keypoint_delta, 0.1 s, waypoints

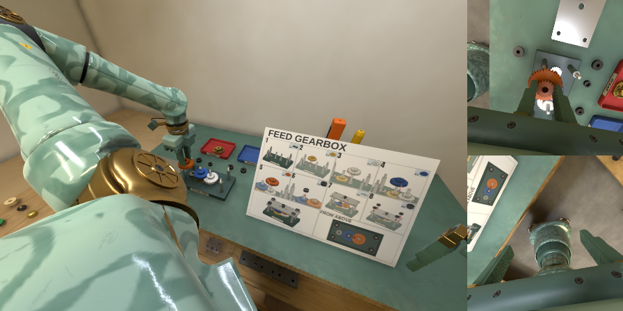R 295 275 41, 0 100 0, 47 0 -88, 110. L -175 396 469, -1 100 0, 38 0 93, 26. Base. Head 62 39. Camera 524, 0 63 78, 100 0 0

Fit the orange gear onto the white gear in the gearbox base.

R500500500 L568502491491499477511500525 B501500500 E498500
